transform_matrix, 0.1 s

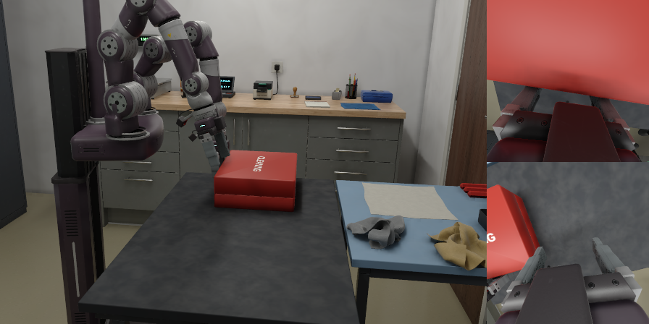R 336 -292 219, 31 -11 -94, -35 -94 0, 93. L 349 39 76, 5 -1 -100, -23 -97 0, 94. Base. Camera 265 -1612 586, 10 96 -28, 99 -10 1
right matrix: 0.885 -0.349 0.308 0.336 -0.330 -0.937 -0.115 -0.292 0.329 0.000 -0.944 0.219; gripper: 0.093
left matrix: 0.973 -0.226 0.051 0.349 -0.226 -0.974 -0.012 0.039 0.053 0.000 -0.999 0.076; gripper: 0.094
base: 0.000 0.000 0.000

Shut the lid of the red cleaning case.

left matrix: 0.973 -0.227 0.051 0.344 -0.226 -0.974 -0.012 0.040 0.052 0.000 -0.999 0.098
